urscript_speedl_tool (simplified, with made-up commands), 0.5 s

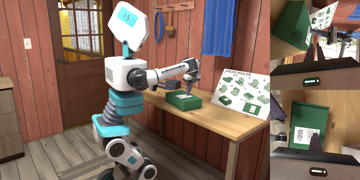R 409 505 1546, -10 97 24, 92 0 39, 0. L 276 459 1556, 87 18 -47, 25 -96 10, 14. Base. Camera 1357, 0 29 96, 100 1 0

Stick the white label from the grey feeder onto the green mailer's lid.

right: speedl(in_tool([0.006, -0.060, -0.023, 0.00, 0.00, 0.00]), a=5)
right: rq_move(255)
left: speedl(in_tool([0.001, 0.001, -0.004, 0.00, 0.00, 0.00]), a=5)
left: rq_move(227)
set_base([0.000, 0.000, 0.000])
